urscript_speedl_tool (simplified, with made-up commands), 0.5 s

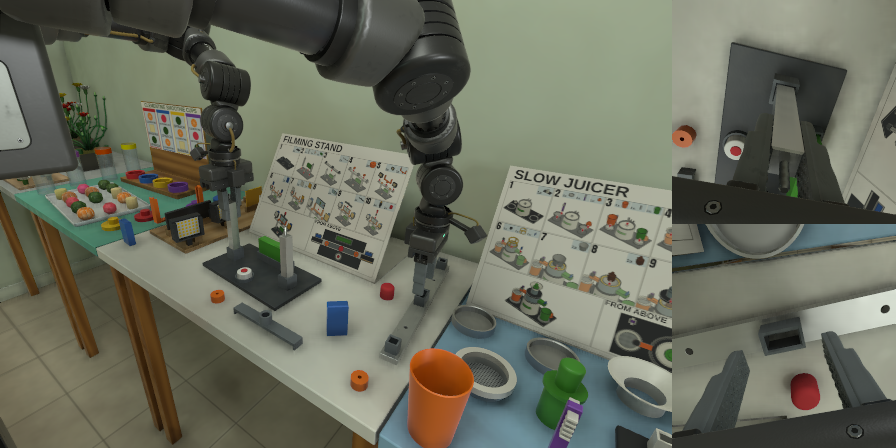R 187 385 593, 0 100 0, -50 0 -86, 58. L -241 317 760, 0 100 0, 64 0 77, 19. Base. Camera 448, 1 41 91, 100 -2 0

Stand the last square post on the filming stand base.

right: speedl(in_tool([0.000, 0.000, 0.000, 0.00, 0.00, 0.00]), a=5)
right: rq_move(120)
left: speedl(in_tool([0.000, 0.001, 0.048, 0.00, 0.00, 0.00]), a=5)
left: rq_move(224)
set_base([0.000, 0.000, 0.000])
